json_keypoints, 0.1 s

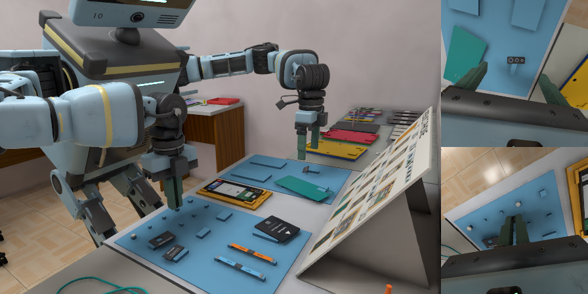R 430 -159 791, 0 0 -100, 23 97 0, 7. L 598 230 821, 0 0 -100, 0 100 0, 100. Base. Camera 855 -558 1098, -56 77 -31, 82 58 -5
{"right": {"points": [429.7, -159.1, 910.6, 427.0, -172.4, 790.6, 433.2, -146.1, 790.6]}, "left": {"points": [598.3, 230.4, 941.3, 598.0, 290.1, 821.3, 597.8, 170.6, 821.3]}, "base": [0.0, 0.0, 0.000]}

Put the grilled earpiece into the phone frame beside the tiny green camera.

{"right": {"points": [451.7, -130.2, 913.6, 445.6, -140.7, 793.6, 456.8, -118.9, 793.6]}, "left": {"points": [598.1, 230.5, 941.3, 598.0, 290.1, 821.2, 597.8, 170.6, 821.4]}}
